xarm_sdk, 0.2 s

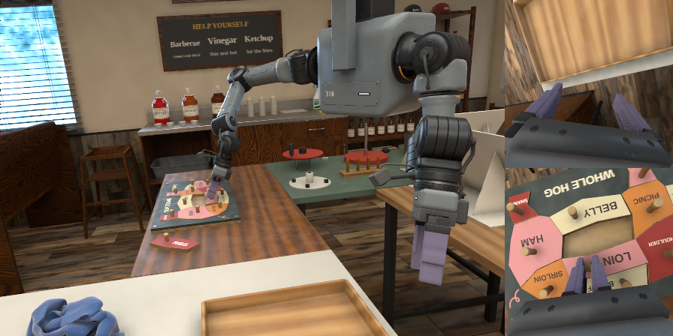R 371 -438 51, 37 -21 -91, -48 -88 0, 14. L 434 468 173, 34 13 -93, -73 -59 -35, 94. Base. Camera 911 740 487, -51 -82 -26, -83 55 -7
right.set_servo_cartesian([370.5, -438.0, 50.7, 180.0, -25.1, -28.9])
right.set_gripper_position(131)
left.set_servo_cartesian([433.6, 467.8, 172.5, -159.4, -6.1, -53.5])
left.set_gripper_position(850)
base.move(0.0, 0.0, 0.0)

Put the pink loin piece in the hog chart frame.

right.set_servo_cartesian([368.7, -437.1, 44.7, 180.0, -25.1, -28.9])
right.set_gripper_position(2)
left.set_servo_cartesian([433.7, 467.8, 172.6, -159.4, -6.1, -53.5])
